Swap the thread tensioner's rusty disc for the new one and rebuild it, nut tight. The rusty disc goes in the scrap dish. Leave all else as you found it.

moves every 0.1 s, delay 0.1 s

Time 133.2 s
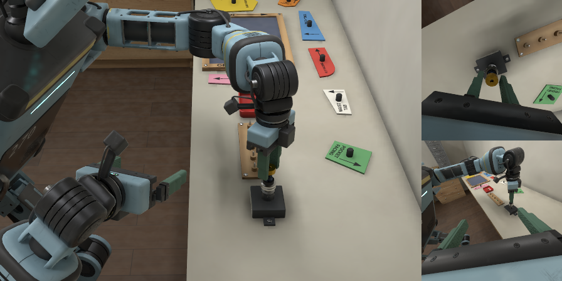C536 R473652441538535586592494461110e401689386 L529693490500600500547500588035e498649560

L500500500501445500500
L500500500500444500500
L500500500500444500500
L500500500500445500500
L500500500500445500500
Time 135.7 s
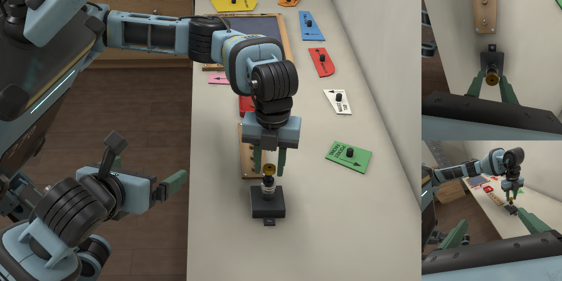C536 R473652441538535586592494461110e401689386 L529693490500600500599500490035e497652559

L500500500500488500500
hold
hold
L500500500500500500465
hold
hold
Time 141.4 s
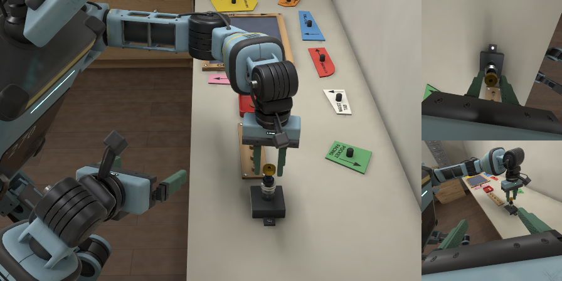C536 R473652441538535586592494461110e401689386 L529694490500600500400500501035e497650560

L500500500500444499500
L500500500500444499500e501498500
L500500500500445500500
L500500500500445500500
L500500500500444500500
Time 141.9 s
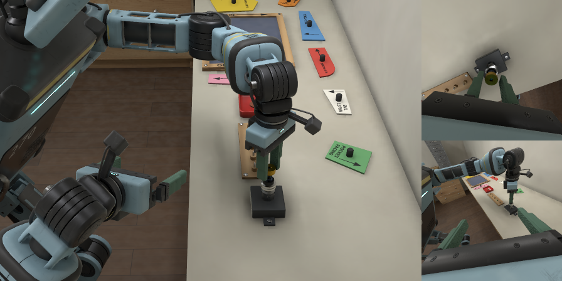C536 R473652441538535586592494461110e401689386 L529694490500600500447500415035e498650560

L500500500500444500500
L500500500500445500500
L500500500500445500500
L500500500500445500500
L500500500500444500500
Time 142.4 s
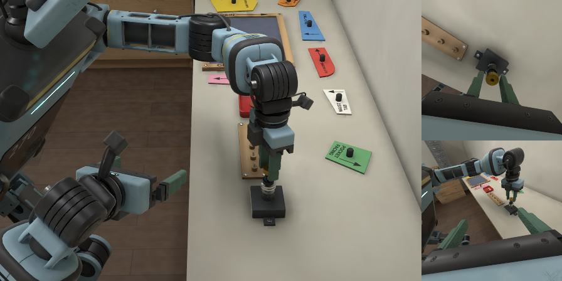C536 R473652441538535586592494461110e401689386 L529694490500600500545500411035e498651560

L500500500500444500500
L500500500500445500500
L500500500500445500500
L500500500500448500500
L500500500500467501500
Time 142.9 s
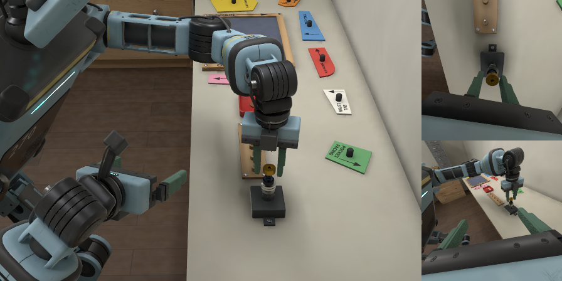C536 R473652441538535586592494461110e401689386 L529694490500600500600499491035e498653560

hold
hold
hold
L500500500501500500465
hold
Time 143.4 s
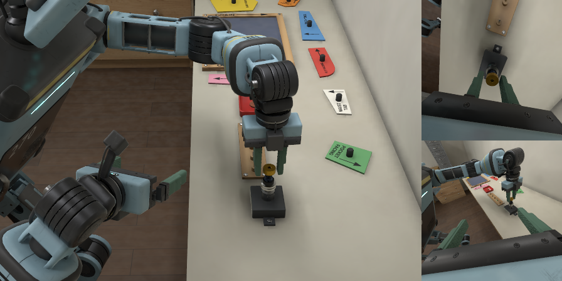C536 R473652441538535586592494461110e401689386 L529694490500600500599500511034e497653559

hold
hold
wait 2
L499500499499523500500
L499500499499547500500
L499500499500557500500
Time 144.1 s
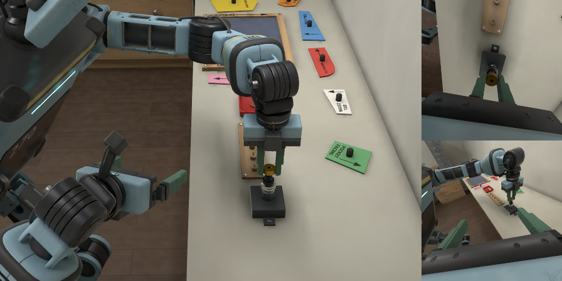C536 R473652441538535586592494461110e401689386 L529694491500600500599500489025e497653559

L499500499500557500500
L499500499500557500500
L499500499500557500500
L499500499500557501500
L499500499500558501500
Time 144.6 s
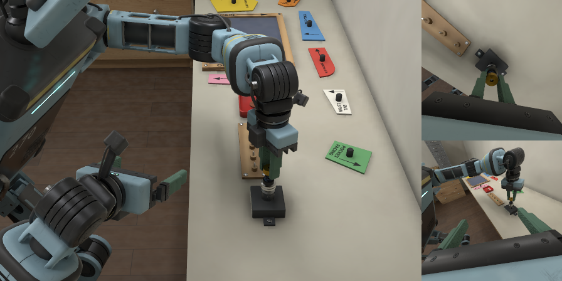C536 R473652441538535586592494461110e401689386 L529694490500600500541500409025e497652559

L499500499499558500500
L499501499499557500500
L499501499500557500500
L499501499500557501500
L499501499500557501500
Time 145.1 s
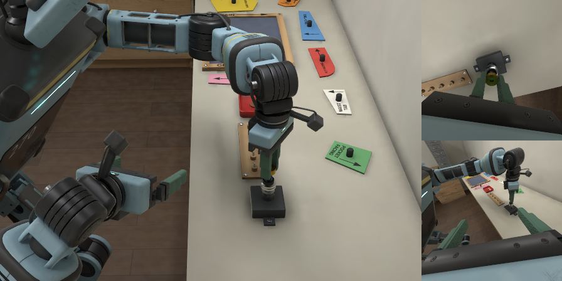C536 R473652441538535586592494461110e401689386 L529694490500600500441500419025e498651560

L499501499500557500500
L499501499499557500500
L499501499500557501500
L499501499500557501500
L498501499500557501500
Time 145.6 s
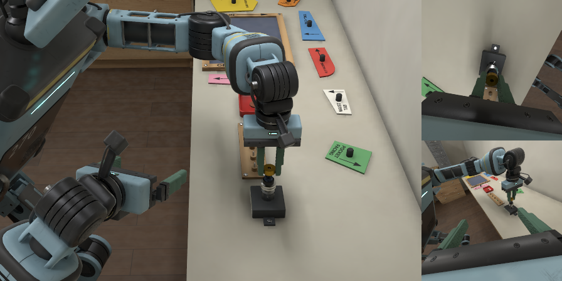C536 R473652441538535586592494461110e401689386 L529694490500600500400500510025e497650559

L498501499499557501500
L498501499499557501500
L498501499500557501500
L498501499500557500500
L498501499500557500500
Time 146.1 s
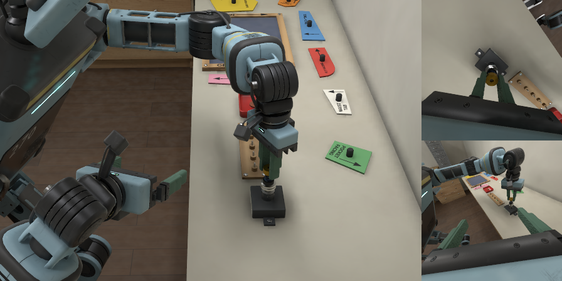C536 R473652441538535586592494461110e401689386 L529694490500600500458500591024e498650560

L498501500500557501500
L498501500500557501500
L498501500500558501500
L498501500500558501500
L499501500500553501500
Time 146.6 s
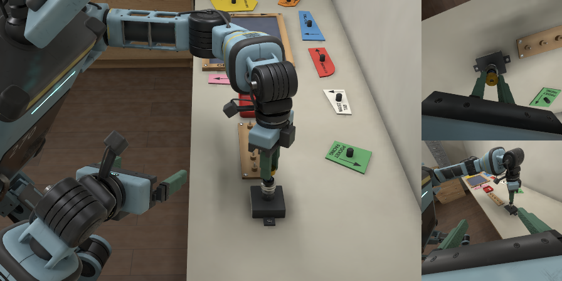C536 R473652441538535586592494461110e401689386 L529694490501600500558500582024e498649560

L499501500500534501500
hold
hold
hold
L498501500500494501511
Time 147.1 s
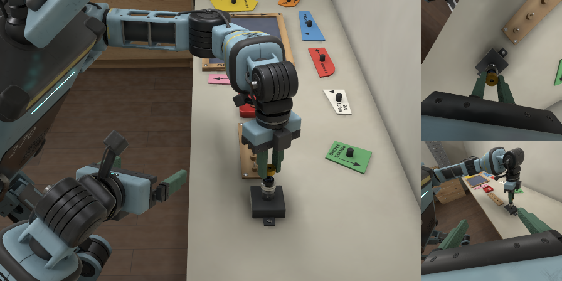C536 R473652441538535586592494461110e401689386 L529694490500600500585500552024e498649560

L498501500500484500500
L499501500500469500500
L499501500500456501500
L499501500500449501500
L499501500500447501500
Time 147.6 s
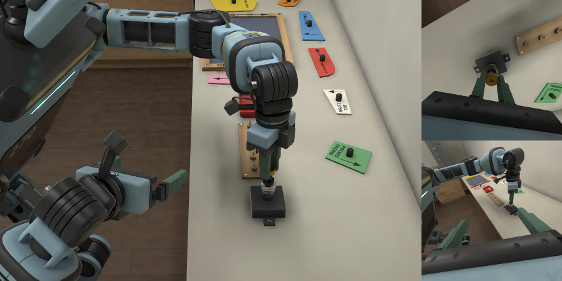C536 R473652441538535586592494461110e401689386 L529694490500600500549500587028e498649560

L500500500500447500500
L500500500500448500500
L500500500500448500500
L500500500500448500500
L500500500500448500500
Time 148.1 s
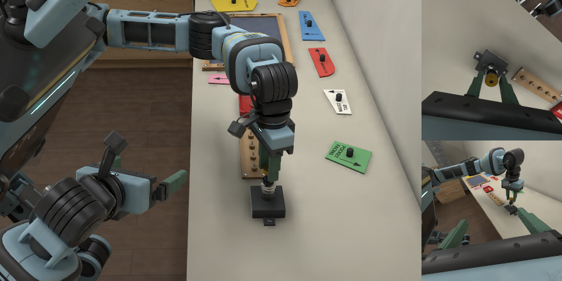C536 R473652441538535586592494461110e401689386 L529694490500600500456500590035e498650560

L500500500500447500500
L501500500500448500500
L501500500500448500500e500497500
L500500500501448500500
L500500500501448500500
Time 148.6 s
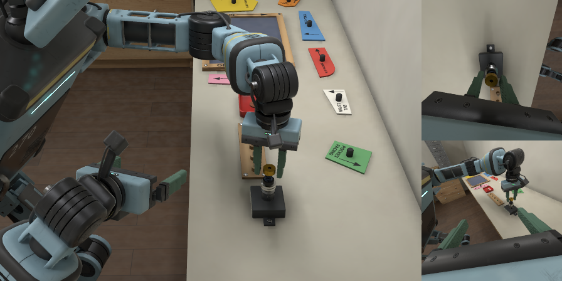C536 R473651441538535586592494461110e401689386 L529694490500600500401500515035e498650560

L500501500500448500500
L500500500500448500500
L500500500500448500500
L500500500500448500500
L500500500500448499500
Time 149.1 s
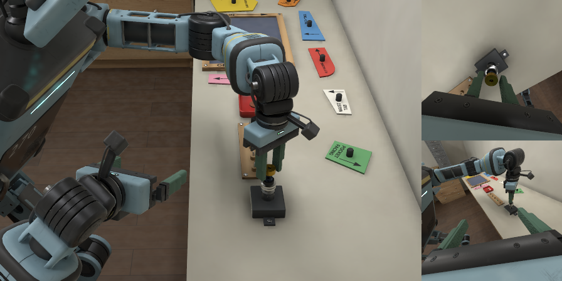C536 R473652441538535586592494461110e401689386 L529694490500600500431500428035e497650560

L500500500501448500500
L500500500500448500500
L500500500500452500500
L500500501500469500500
hold
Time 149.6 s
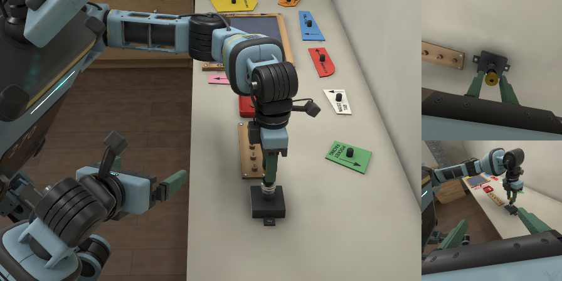C536 R473652441538535586592494461110e401689386 L529694490500600500514500401035e498651560

hold
hold
L500499500500500500465
hold
hold
L500500500
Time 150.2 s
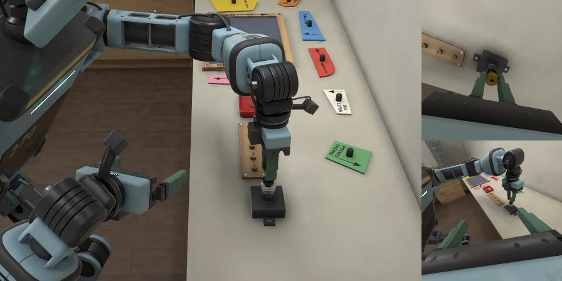C536 R473652441538535586592494461110e401689386 L529694490500600500518500402025e498651560

hold
hold
L500500500500521500500
L500500500500542500500
L500500500500551500500
L500500500500551500500
